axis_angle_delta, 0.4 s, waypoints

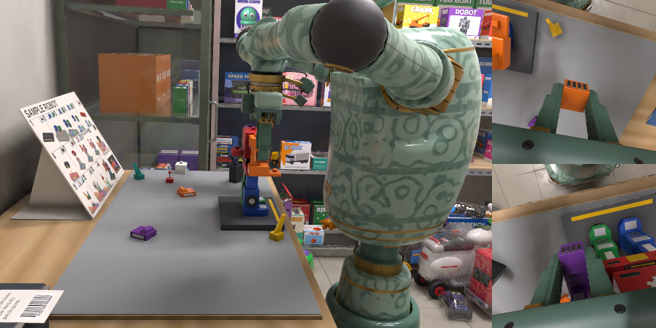R 300 -101 166, 0 0 -100, -3 100 0, 27. L 340 179 222, 1 0 -100, -3 100 0, 27. Base. Camera 435 1020 416, -7 -97 -25, -100 6 5

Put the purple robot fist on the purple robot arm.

right position: 0.0 0.1 0.5; rotation: 0.93 0.27 -0.25 0.1; gripper: 0.0
left position: 0.0 0.0 0.0; gripper: 0.0
base: 0.0 0.0 0.0
